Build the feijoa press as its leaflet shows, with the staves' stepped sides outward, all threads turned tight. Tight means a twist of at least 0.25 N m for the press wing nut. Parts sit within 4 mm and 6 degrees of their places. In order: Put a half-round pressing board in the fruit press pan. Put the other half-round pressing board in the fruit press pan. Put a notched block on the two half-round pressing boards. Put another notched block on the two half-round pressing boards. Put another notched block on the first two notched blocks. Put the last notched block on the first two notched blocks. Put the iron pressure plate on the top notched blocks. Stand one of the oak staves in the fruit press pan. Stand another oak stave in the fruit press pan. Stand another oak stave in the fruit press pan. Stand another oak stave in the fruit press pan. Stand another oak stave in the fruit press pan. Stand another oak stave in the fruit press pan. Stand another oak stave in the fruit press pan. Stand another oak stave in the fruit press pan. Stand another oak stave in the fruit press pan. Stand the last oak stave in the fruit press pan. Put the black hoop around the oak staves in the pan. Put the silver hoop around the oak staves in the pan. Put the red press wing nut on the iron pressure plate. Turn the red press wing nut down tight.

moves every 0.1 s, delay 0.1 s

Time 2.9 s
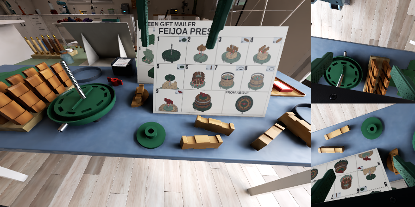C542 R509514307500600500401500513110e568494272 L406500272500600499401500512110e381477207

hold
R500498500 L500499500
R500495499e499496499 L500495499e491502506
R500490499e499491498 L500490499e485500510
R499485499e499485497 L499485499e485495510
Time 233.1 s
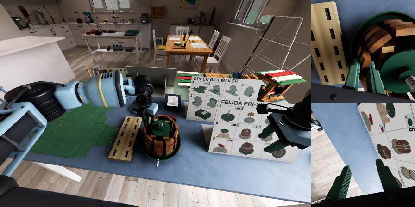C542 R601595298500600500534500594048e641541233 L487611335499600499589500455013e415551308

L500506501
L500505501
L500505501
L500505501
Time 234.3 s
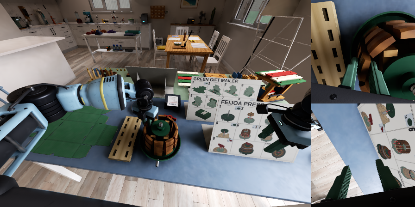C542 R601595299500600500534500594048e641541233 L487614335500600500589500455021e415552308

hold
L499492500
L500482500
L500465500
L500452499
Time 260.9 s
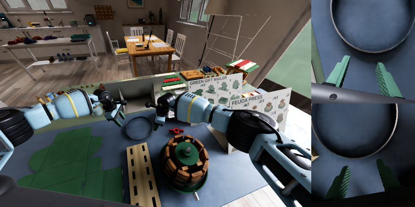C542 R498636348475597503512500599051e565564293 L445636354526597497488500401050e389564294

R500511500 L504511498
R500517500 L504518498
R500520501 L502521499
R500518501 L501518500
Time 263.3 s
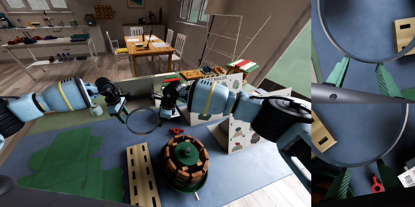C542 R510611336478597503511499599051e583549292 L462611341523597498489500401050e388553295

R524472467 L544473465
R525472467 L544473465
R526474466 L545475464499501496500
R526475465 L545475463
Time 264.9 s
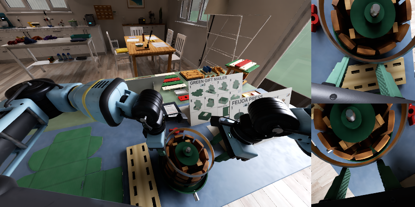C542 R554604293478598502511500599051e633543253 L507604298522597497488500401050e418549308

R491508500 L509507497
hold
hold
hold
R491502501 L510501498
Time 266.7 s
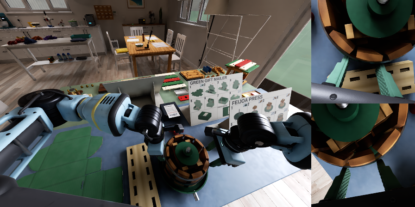C542 R554615293477597503511500599051e633549253 L507615298524597497488500401050e417556308

R505499499 L495500500
R504500499
hold
hold
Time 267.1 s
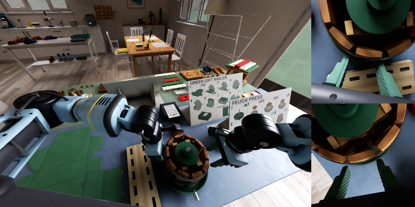C542 R556615293475597503512500599051e634549251 L506615298526597497488500401050e414557307

R500492500 L499490501
R499482502 L495479501500499501500e495483501
R495470511500499499500 L477473506500494502500
R489465522500499497509e486480524 L457474511500489504500
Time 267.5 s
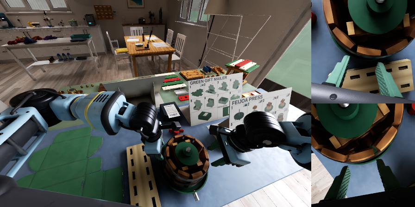C542 R555610294475597503512500599051e633546252 L504609299525597498489500401050e411551307

R480476537499499494500 L442481515500485505500
R474492549499498492500 L435489517500483505500
R472502554499498492500 L432493518499483506500
R472505554499498492500 L432493518498483506500e451490466
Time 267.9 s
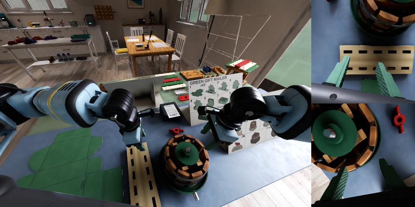C542 R547602311484599501509500600060e619541272 L479602305519598503512500401050e389547296

R473510553500498492500 L432493517498482506500e454490463
R474517551500498492500 L431493517498482506500e460493462
R477530545500498493500 L432493516498483506500e465496462
R482541538500498494500 L433492516498483506500
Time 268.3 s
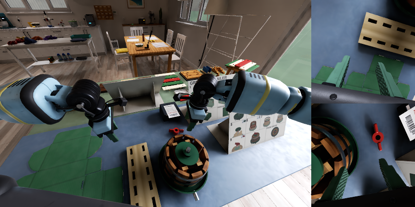C542 R535607333495600500507501600060e596544288 L449599313510599503538499407050e371544280

R489550526501499496500 L435492516497483506500
R494552515 L439493515497484505500
R498541506501500499500 L453495511498488504500
R500527502 L470497507499492503500
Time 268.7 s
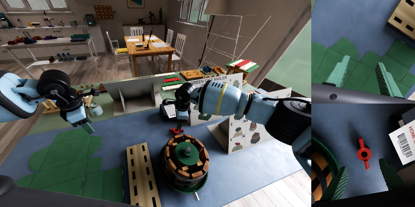C542 R530629343500600499505501600060e585555291 L421595319502600500560499420050e362544267

R501513500 L486498504
L496499501500499501500
hold
hold
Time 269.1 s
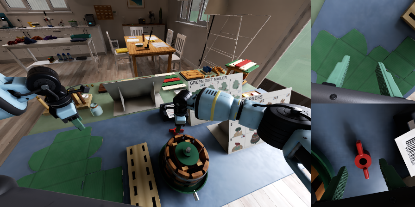C542 R530632343500600500505500600060e584556291 L417595320500600500563500422050e361544266

hold
hold
R501506500
R502512500
R502521499
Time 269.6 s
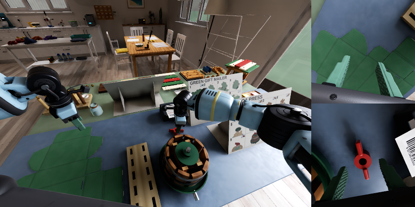C542 R531634343500600500505500600060e584558291 L417595320500600500563500422050e361544266

R501526499
R500524499
R500516500
R500508500
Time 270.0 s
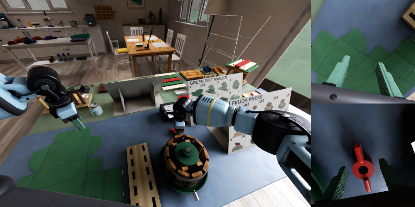C542 R531644343500600500505500600060e582563291 L417595320500600500563500422050e361544266

hold
R500500500
hold
hold
hold
R500500500500500500464
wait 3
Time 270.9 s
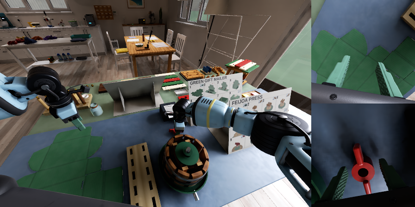C542 R531644343500600500505500600059e582563291 L417595320500600500563500422050e361544266

hold
hold
hold
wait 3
R500491500
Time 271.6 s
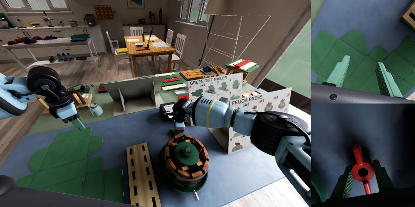C542 R531644342500600500505500600038e582563291 L417595320500600500563500422050e361544266

R500480500
R500461500e508475502
R500448498500499500500 L500500500
R500441493500498500500
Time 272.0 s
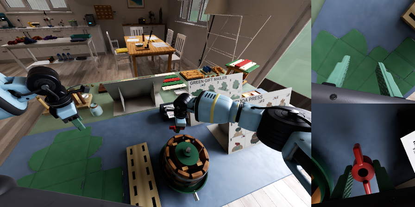C542 R531627342500600500504500600038e586554291 L417595320500600500563500422050e362544266

R500442485500497500500
R500446475500495500500 L500500500
R500452464500492500500
R501461455499490500500
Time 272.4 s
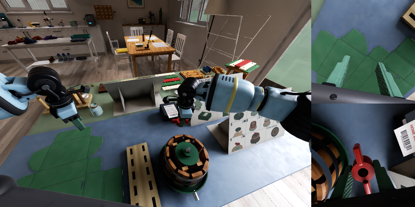C542 R531605330500600501495499600038e594542288 L417595320500600500563500422050e362544266

R501469449499489500500e523480487
R500477446500489500500e521483487
R500482447500489500500e518487488
R501487458499491500500e512491491
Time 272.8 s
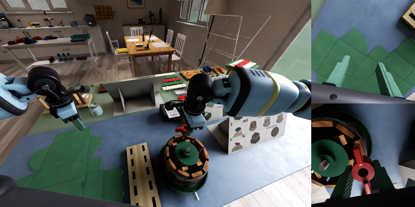C542 R531597310500600501481499598038e604535283 L417595320500600500563500422050e361544266

R501491473499494500500
R500496487499497500500
hold
hold
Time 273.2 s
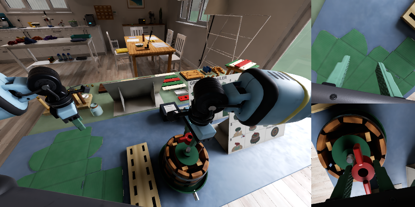C542 R532595303500600500475500597038e606534281 L417595320500600500563500422050e362544266

hold
hold
R499499498
R499499497
R499499495
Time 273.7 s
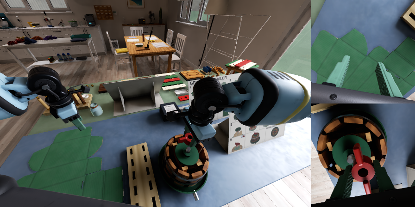C542 R531595302500600500475500597038e606534281 L417595320500600500563500422050e362544266

R499499495
R499499494
R499499494
R499499495
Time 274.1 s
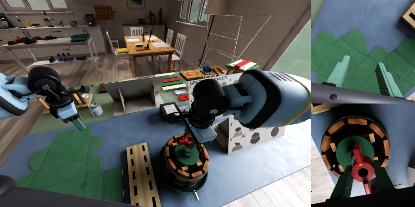C542 R531595300500600500475500597038e606534281 L417595320500600500563500422050e362544266

R499499495
R499499494
R499499494
R499499495
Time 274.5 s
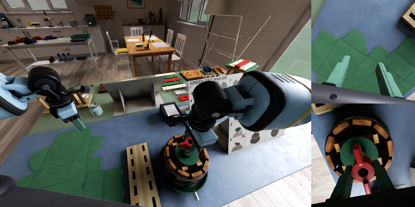C542 R531595297500600500476500597038e606533281 L417595320500600500563500422050e362544266

R500499495
R500501496
R500503498
R499505499
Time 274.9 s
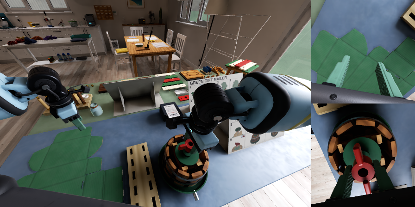C542 R531596296500600500476500597038e606534281 L417595320500600500563500422050e362544266

R499505500
R500504500
R500499500
hold
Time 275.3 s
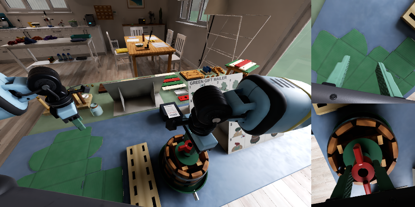C542 R530597296500600500476500597038e606535281 L417595320500600500563500422050e361544266

hold
hold
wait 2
R500499500500514500500
R500499500500529500500
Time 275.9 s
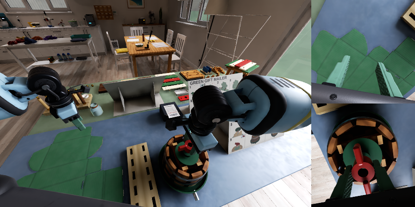C542 R531597296500600500483500599038e606535281 L417595320500600500563500422050e362544266

R500499500500541500500
R500500500500548501500e500496499
R500500500501552501500
R500500500501553500500
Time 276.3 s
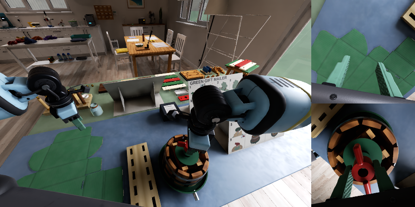C542 R531597296500600500540500592038e606534281 L417595320500600500563500422050e362544266

R500500500500552500500e499495500
R500500500500552501500
R500500500500553501500
R500500500500553500500e500496500
